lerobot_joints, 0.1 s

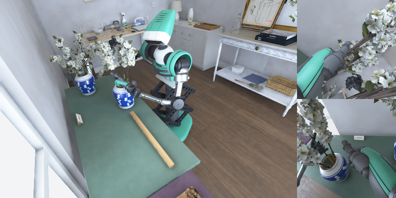R joints 24 65 19 125 107 -79 53, 414 -207 1075, -20 77 -60, 98 13 -15, 0, tips 64 96 79, 23 64 95, 5 66 100, -12 62 95, -30 56 82. L joints 25 16 -21 114 115 -32 27, 479 -26 1076, -26 -85 47, -97 23 -11, 0, tips 64 -96 79, 23 -50 63, 5 -44 53, -12 -42 51, -29 -48 58. Torso joints 183. Base. Camera 786 1019 1591, -37 -71 -60, -85 52 -9
{"right_j1.pos": 23.9, "right_j2.pos": 64.7, "right_j3.pos": 19.3, "right_j4.pos": 125.3, "right_j5.pos": 107.4, "right_j6.pos": -78.8, "right_j7.pos": 53.0, "right_grip.pos": 0, "right_thumb_x.pos": 63.9, "right_thumb_y.pos": 96.1, "right_thumb_z.pos": 79.4, "right_index_x.pos": 22.7, "right_index_y.pos": 64.4, "right_index_z.pos": 95.1, "right_middle_x.pos": 4.8, "right_middle_y.pos": 66.2, "right_middle_z.pos": 100.5, "right_ring_x.pos": -12.4, "right_ring_y.pos": 61.6, "right_ring_z.pos": 94.9, "right_little_x.pos": -30.1, "right_little_y.pos": 55.9, "right_little_z.pos": 82.0, "left_j1.pos": 25.1, "left_j2.pos": 16.2, "left_j3.pos": -20.8, "left_j4.pos": 113.9, "left_j5.pos": 115.4, "left_j6.pos": -32.0, "left_j7.pos": 26.9, "left_grip.pos": 0, "left_thumb_x.pos": 63.6, "left_thumb_y.pos": -96.4, "left_thumb_z.pos": 79.3, "left_index_x.pos": 22.8, "left_index_y.pos": -50.2, "left_index_z.pos": 63.1, "left_middle_x.pos": 5.2, "left_middle_y.pos": -44.3, "left_middle_z.pos": 52.9, "left_ring_x.pos": -12.1, "left_ring_y.pos": -42.5, "left_ring_z.pos": 51.4, "left_little_x.pos": -29.4, "left_little_y.pos": -47.5, "left_little_z.pos": 58.0, "t1.pos": 182.6, "forward.pos": 0.0, "left.pos": 0.0, "turn_left.pos": 0.0}

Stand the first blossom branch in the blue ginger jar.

{"right_j1.pos": 23.9, "right_j2.pos": 64.7, "right_j3.pos": 19.4, "right_j4.pos": 125.3, "right_j5.pos": 107.4, "right_j6.pos": -78.8, "right_j7.pos": 53.0, "right_grip.pos": 0, "right_thumb_x.pos": 63.9, "right_thumb_y.pos": 96.1, "right_thumb_z.pos": 79.4, "right_index_x.pos": 22.7, "right_index_y.pos": 64.3, "right_index_z.pos": 95.0, "right_middle_x.pos": 4.8, "right_middle_y.pos": 66.1, "right_middle_z.pos": 100.4, "right_ring_x.pos": -12.4, "right_ring_y.pos": 61.5, "right_ring_z.pos": 94.8, "right_little_x.pos": -30.1, "right_little_y.pos": 55.8, "right_little_z.pos": 81.9, "left_j1.pos": 24.6, "left_j2.pos": 15.7, "left_j3.pos": -20.7, "left_j4.pos": 113.5, "left_j5.pos": 115.6, "left_j6.pos": -32.7, "left_j7.pos": 25.7, "left_grip.pos": 0, "left_thumb_x.pos": 64.4, "left_thumb_y.pos": -95.6, "left_thumb_z.pos": 80.0, "left_index_x.pos": 22.9, "left_index_y.pos": -51.1, "left_index_z.pos": 62.7, "left_middle_x.pos": 5.2, "left_middle_y.pos": -46.1, "left_middle_z.pos": 52.6, "left_ring_x.pos": -12.2, "left_ring_y.pos": -43.1, "left_ring_z.pos": 51.2, "left_little_x.pos": -29.5, "left_little_y.pos": -47.8, "left_little_z.pos": 57.5, "t1.pos": 182.7, "forward.pos": -0.1, "left.pos": -0.1, "turn_left.pos": 0.0}
